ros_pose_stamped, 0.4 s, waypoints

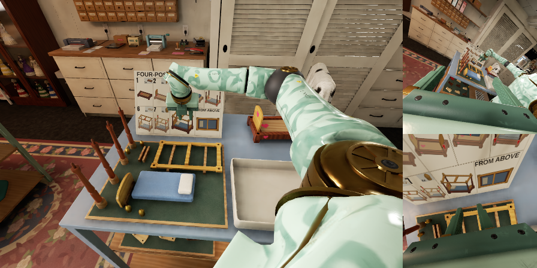R 562 -446 155, 25 -29 -92, -76 -65 0, 32. L 353 405 368, 49 -86 -14, -78 -51 36, 110. Base. Head -48 40. Camera 131 -63 543, 51 -57 -64, -74 -67 0
right_pose: {position: {x: 0.5619, y: -0.4456, z: 0.1551}, orientation: {x: 0.890, y: -0.413, z: 0.177, w: 0.081}}
right_gripper: {position: 0.0323}
left_pose: {position: {x: 0.3530, y: 0.4046, z: 0.3685}, orientation: {x: 0.711, y: -0.252, z: 0.499, w: 0.427}}
left_gripper: {position: 0.1100}
base: {forward: 0.0000, left: 0.0000, turn_left: 0.000}
head: {pan: -0.838, tilt: 0.697}

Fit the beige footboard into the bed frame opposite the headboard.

right_pose: {position: {x: 0.5674, y: -0.3007, z: 0.1445}, orientation: {x: 0.884, y: -0.420, z: 0.184, w: 0.083}}
left_pose: {position: {x: 0.3530, y: 0.4048, z: 0.3684}, orientation: {x: 0.711, y: -0.252, z: 0.499, w: 0.427}}
base: {forward: 0.0000, left: -0.0002, turn_left: 0.000}
